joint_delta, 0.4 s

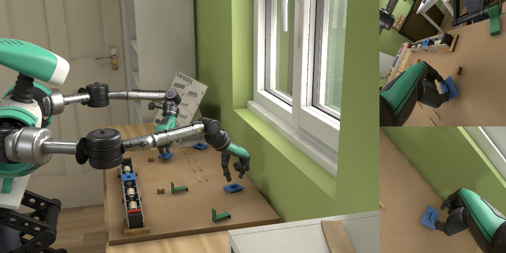R joints 106 28 -86 51 83 -54 6, 779 -195 72, 1 -1 -100, 95 30 0, 17, tips 15 24 124, 16 70 126, 6 44 75, -10 40 66, -21 39 60. L joints 104 37 -87 66 125 -89 -103, 593 146 58, 11 -10 -99, 63 77 -1, 9, tips 15 -29 124, 15 -63 126, 7 -44 66, -9 -40 58, -21 -40 53. Torso joints 118. Base. Camera 387 -1554 686, 17 94 -30, 98 -19 -4

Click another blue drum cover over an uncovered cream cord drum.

R497500499500498504501500t500500500i500500500m500500500r500499500l500500500 L553510497598519550652491t500495499i501507498m499499499r500498500l500499500 T501 B500500500
